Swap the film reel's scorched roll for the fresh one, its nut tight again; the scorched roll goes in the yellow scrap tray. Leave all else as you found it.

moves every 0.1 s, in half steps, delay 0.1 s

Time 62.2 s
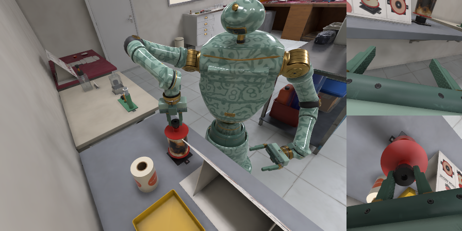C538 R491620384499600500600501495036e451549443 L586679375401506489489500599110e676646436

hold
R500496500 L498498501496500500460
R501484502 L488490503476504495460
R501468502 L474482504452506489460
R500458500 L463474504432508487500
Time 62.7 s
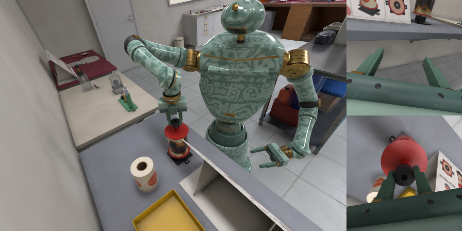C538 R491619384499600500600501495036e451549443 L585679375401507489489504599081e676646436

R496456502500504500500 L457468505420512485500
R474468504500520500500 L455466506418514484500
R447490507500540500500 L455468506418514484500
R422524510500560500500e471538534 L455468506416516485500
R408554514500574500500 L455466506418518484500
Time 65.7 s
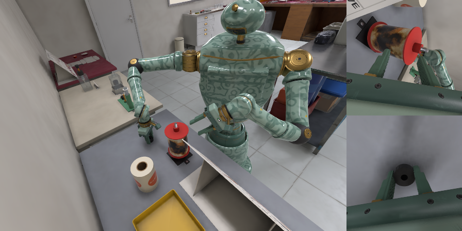C538 R449673412500600500471500404036e438585476 L510623383416554507450419530056e617633371

L457464505432552498500e449442476
L457464505433554499500e450440479
L457464505433554499500e453440485
L458464504434554501500e453442491
L461466505438552502500e455448497
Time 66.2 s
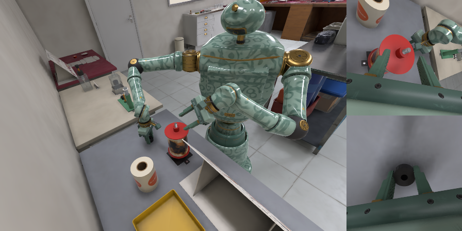C538 R449673412500600500471500404036e438585476 L497614384421561510482462591056e603616364

L469472504452542500500
L479480502468530500500
L490490502484516502500
hold
hold
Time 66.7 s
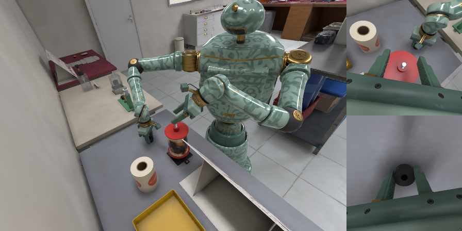C538 R449673412500600500471500404036e438585476 L489608385424564512516500599056e595606364

hold
hold
L500516504
L499534509
L499546509
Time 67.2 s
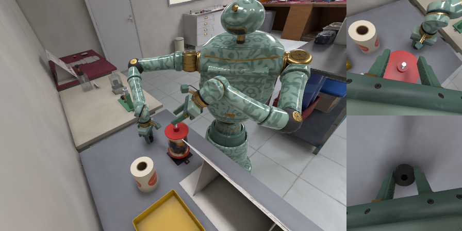C538 R449673412500600500471500404036e438585476 L489611385424564512516500599056e595607364

L501550508
L500548506
L502544504
L503536501
L502524499
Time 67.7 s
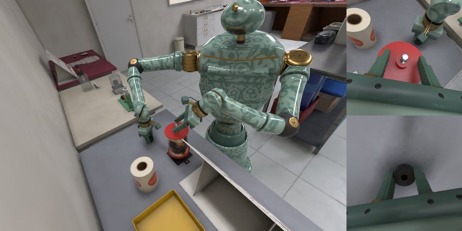C538 R449673412500600500471500404036e438585476 L489624387424564512516500599056e597616367

L500512500
L501502502499500498500
hold
hold
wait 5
R501500502500502500540 L500498500500500500460
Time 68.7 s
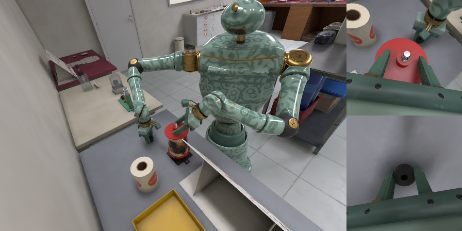C538 R449673412500600500471500404036e438585476 L489626387424564512516500599056e598617367

R501500502500502500540 L500498500500500500460
R501498502500500500540 L501498502500500500460
R502498499500500500534 L503498501500500500490
L503498501500500500490
L500498500500500500490
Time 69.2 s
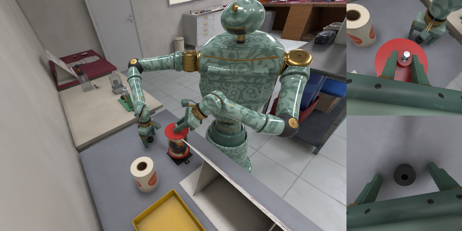C538 R449673412500600500471500404108e438585476 L489626387425565512516500599027e598617367

L500488500
L501468502e493488499
L501450502
L500438500
L501434502
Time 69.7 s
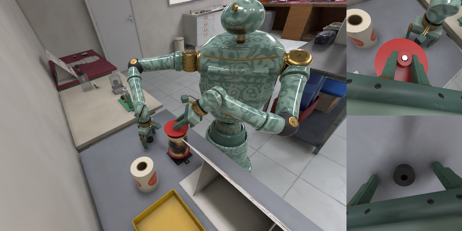C538 R449673412500600500471500404110e438585476 L489620387425565512516500599027e596614366

L501432502501500502500
R501486502 L508436499501498502500
R501464502 L522442495500492500500
R506438498497502497500 L549462487500484500500
R515416494493508492500 L582492477498472501500e562502472
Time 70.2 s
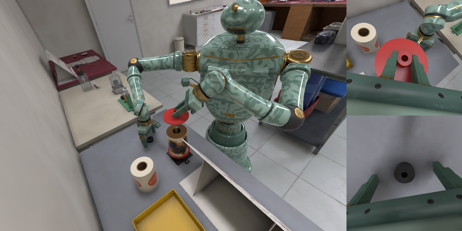C538 R449669412500600500471500404110e438584477 L491603386424564510513500599027e595602362

R530404483487518484500 L603514471500464500500
R547398472480528473500 L609522470500462500500
R557396466475534465500 L604524470499464498500
R561396464471536462500 L597522473501468497500e576502486
R569404459468540459500 L576516480501474497500e559502491
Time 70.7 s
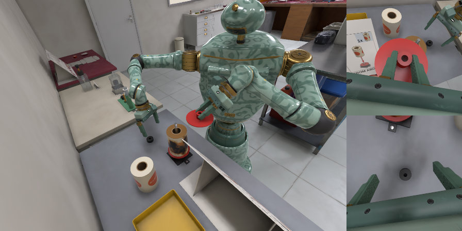C538 R458643406517597482451493413110e440583488 L518605378424563485481500598027e617603355

R583418449465544456500 L550510486499482498500
R589442444465542458500 L527506493499490498500
R594468440468540459500
R583486449472534464500
R560496467480522473500
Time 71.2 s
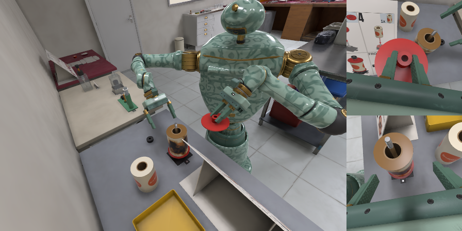C538 R481625392535575444419494441110e441584492 L530608375428564475467500595027e626603354

R534500484488512486500
R515500494
R506500500498500496500
R503500501 L502500499
hold
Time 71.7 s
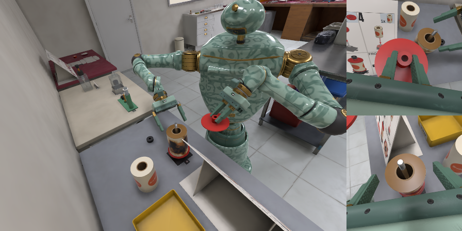C538 R489625387537565433413500451110e441584490 L530608375428564475467500595027e626603354

hold
R508524493
R513548484
R513554479
R511550480
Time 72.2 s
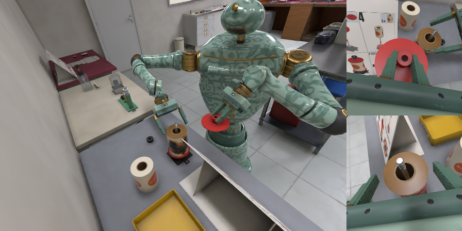C538 R491630385538564433413500451110e440584487 L530608375428564475467500594027e626603354

R509542485e494496464
R507532491
R505516496 L501498502
hold
hold
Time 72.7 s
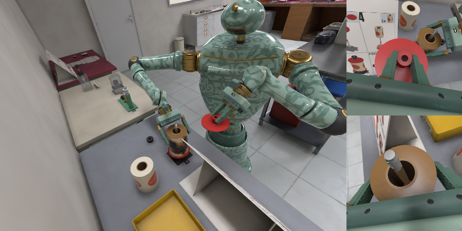C538 R493641381538564433413500451110e439584478 L530608375428564475467500595027e626603354

R500498500
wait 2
R501500502500500500460
R501500502500500500460
R500498500500500500460
R500498500500500500490
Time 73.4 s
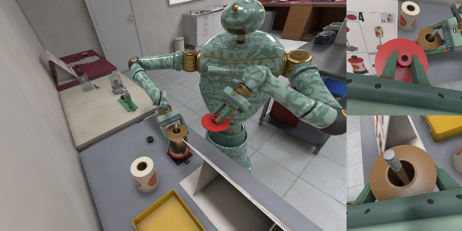C538 R493641381537564433413500451094e439584478 L530608375428564475467500595027e626603354

R500486500500500500490
R500462500498500501490
R503430501498500501500
R502402504
R501390502
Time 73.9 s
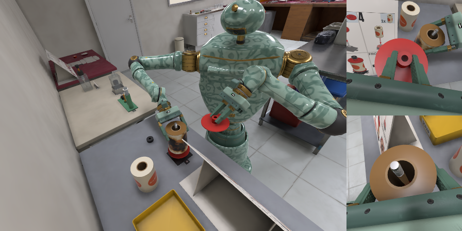C538 R493633381537565434413500451094e439582480 L530608375428564475467500595027e626603354

R502388499
R502388499
R502388499
R500388496
R498388486e503458475
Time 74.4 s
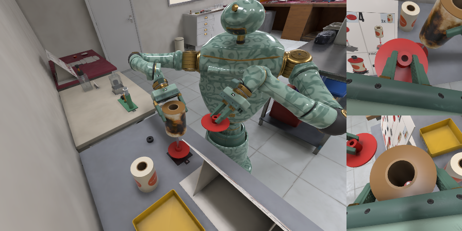C538 R493604381537565434413500451094e439577482 L530608375428564475467500595027e626603354

R496402458498504501500
R490422424498510501500
R487440399497512499500
R483448390497512499500e518450417
R482458388498514501500e525454414
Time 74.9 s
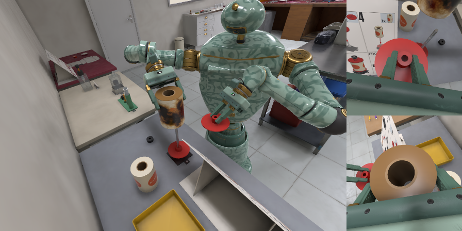C538 R491582369534565432411500455094e440564466 L530608375428564475467500594027e626603354

R482474387496516502500e529466412
R482502388497516499500e529484417
R481534395498516501500e529498419
R483562405498516501500e523518430
R486578419498514501500e520528438
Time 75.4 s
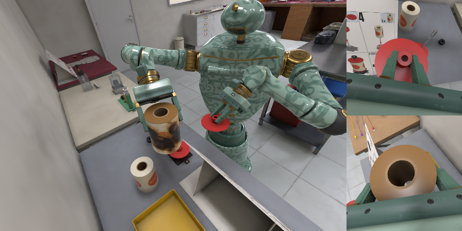C538 R486578337525565428406500467094e448557441 L530608375428564475467500594027e626603354

R487588432498512501500e520536442
R487592436498512501500e521538446
R487594436500514500500e527542444
R487592436500514500500e532546441
R489592437498512501500e537552442
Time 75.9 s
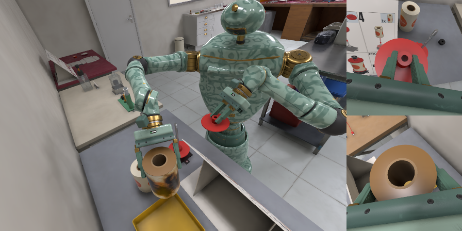C538 R482603315516565425402500479094e455568424 L530608375428564475467500594027e626603354

R488596438498512501500e544556443
R490594448500510500500
R493592466500508500500
R495590483
R496586495498502501500
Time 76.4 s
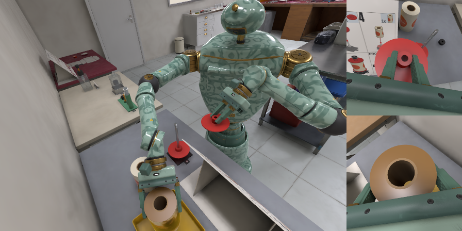C538 R479633297508565424401500490094e467584410 L530608375428564475467500594027e626603354

R499572503
R500548504
R500524504
R500506504
hold
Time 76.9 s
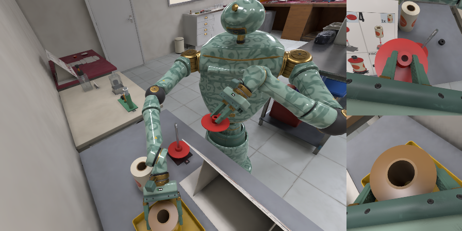C538 R478650296507564423400499491094e471595408 L530608375428564475467500595027e626603354

hold
R501506502502500499516
hold
hold
hold
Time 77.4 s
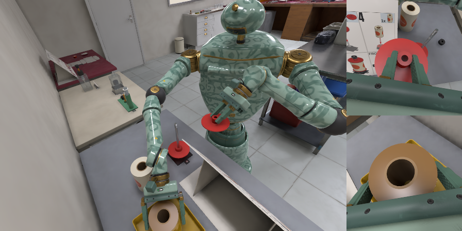C538 R479651296507565424400500490110e471595408 L530608375428564475467500595027e626603354

R499496503
R500476511
R498454520
R495436535
R491428547
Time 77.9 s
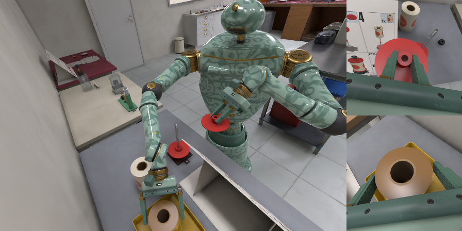C538 R478645299507564424400500491110e467591410 L530608375428564475467500595027e626603354

R476436568502498499500
R460450588504496500500e433452579
R450466598504496500500e435464589
R447480604504496500500e441478598
R446496606504494500500
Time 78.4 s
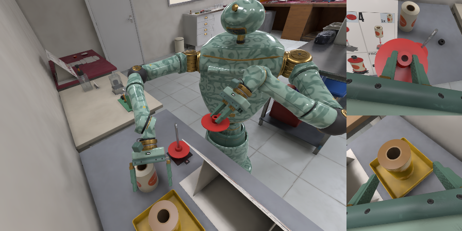C538 R468631321508566425401499489110e450578428 L530608375428564475467500595027e626603354

R446508604504494500500
R450518598504496500500
R455524585504496500500
R467522563504498500500
R481514538
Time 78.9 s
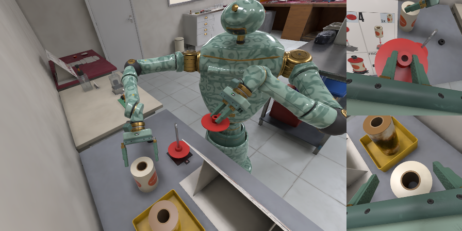C538 R454635347510568428401499486110e440579455 L530608375428564475467500595027e626603354

R492506518
R498500505502498499500
hold
hold
hold
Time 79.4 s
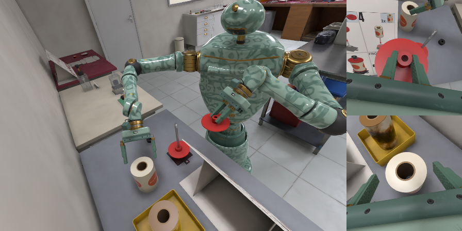C538 R453636350511569429401500485110e439580459 L530608375428564475467500595027e626603354

hold
R501498502
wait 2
R501522493
R501546482
R504556479e506512467
R503552481
R502542484
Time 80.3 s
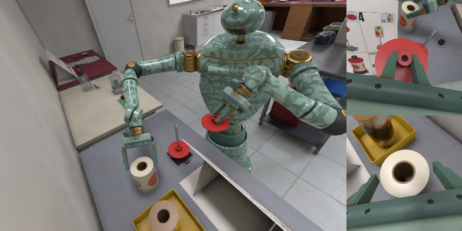C538 R453643348511570429401500485110e440582455 L530608375428564475467500594027e626603354

R502534488
R502518495
hold
hold
R500498500500500500460
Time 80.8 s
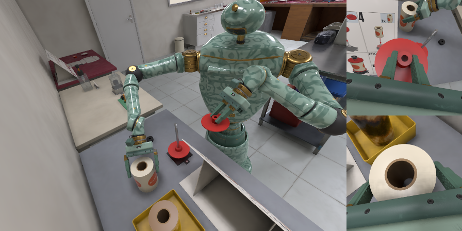C538 R454652344511569429401500485110e441585450 L530608375428564475467500595027e626603354

R500498500500500500460
R501498502500500500460
R501498502500502500490
R501494502500500500490
R501474502500500500490
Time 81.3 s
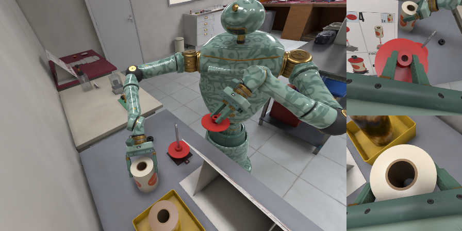C538 R454652344511569429401500485096e441585450 L530608375428564475467500595027e626603354

R501446502
R509412507498496501500
R519390516498492501500
R527380524498490501500e494458539
R536382529498488501500e496462538
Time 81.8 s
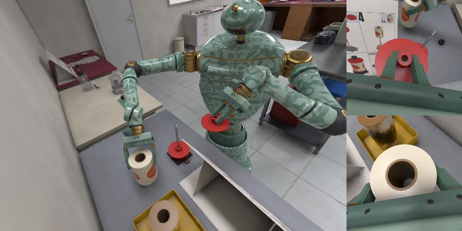C538 R455636346512570430402500483096e440580455 L530608375428564475467500595027e626603354

R540384533497486499500e498468533
R538386534497486499500
R538386534498486501500
R540388533498486501500
R544388538497486499500
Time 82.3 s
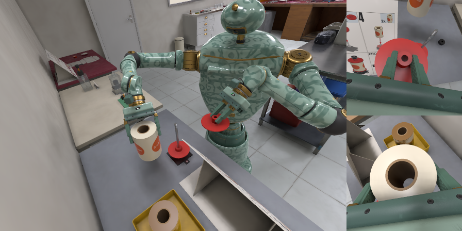C538 R464609354520570432404500472096e439571464 L530608375428564475467500595027e626603354

R549396545497484499500
R563424559498484501500
R577456572498484501500e502492536
R582490579497484499500
R576518575497486499500
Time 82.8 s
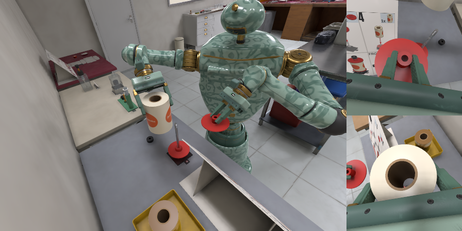C538 R478586367529570435409500459096e440566471 L530608375428564475467500595027e626603354

R554542552500490500500
R529562529
R512572513
R502572506
R502574504
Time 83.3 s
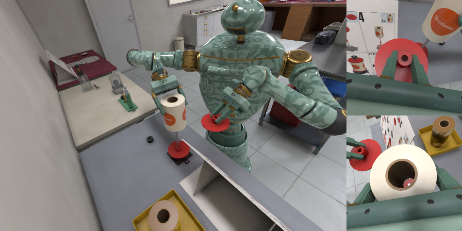C538 R493599381535570437413500452096e439573478 L530608375428564475467500595027e626603354

R502576504
R502576504
R500576504
R500576504e498510496
R500572504
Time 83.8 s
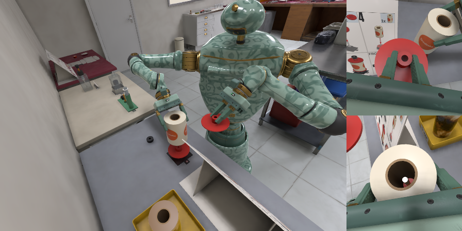C538 R493620381535570437413500451096e439579479 L530608375428564475467500595027e626603354

R501552502
R501532502500500500500
R501512502
hold
R502496504
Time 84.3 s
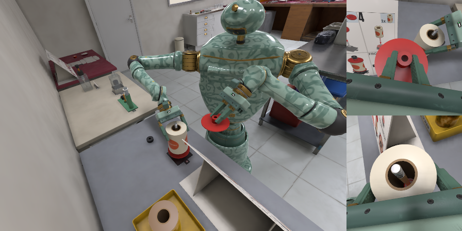C538 R492636381535570437413500451096e438581477 L530608375428564475467500595027e626603354

hold
R501498502
R501506502
R500516504
R500518504
R501514502
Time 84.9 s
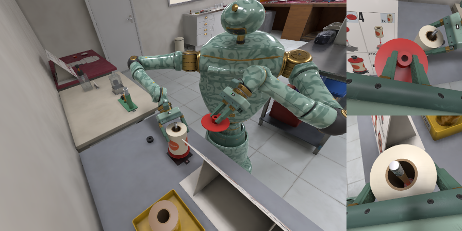C538 R492638381535570437413499451096e438582477 L530608375428564475467500595027e626603354

R501506502
hold
hold
hold
R501498502
Re502514504
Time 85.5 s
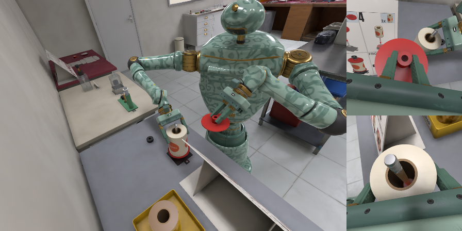C538 R492641381535569437413499451096e438583477 L530608375428564475467500595027e626603354

Re501522508
hold
Re502518506
hold
R499498503e503520507
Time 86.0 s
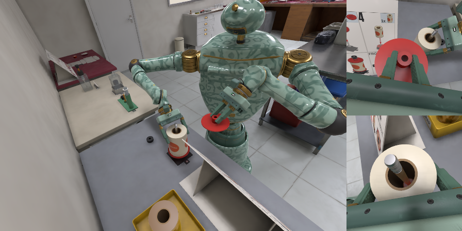C538 R493641381535570437413500451096e439587478 L530608375428564475467500595027e626603354

Re504524505
hold
Re503518503
R500498500
Re503518503
